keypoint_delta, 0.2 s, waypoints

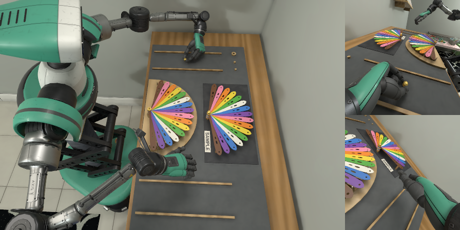R 2 843 295, -1 100 0, 95 1 31, 0, tips 65 96 80, 23 80 105, 4 84 111, -14 79 106, -32 69 91. L 67 939 923, -62 71 -33, -47 1 88, 4, tips 15 -33 124, 16 -59 125, 7 -44 70, -10 -41 62, -21 -40 57. Base. Camera 1768, -1 85 53, 100 1 0

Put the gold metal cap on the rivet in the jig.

R500500500t500500500i500500500m500500500r500500500l500500500 L500505500503501496498501504t500497499i501503499m500500500r500500500l501501500 B500500500
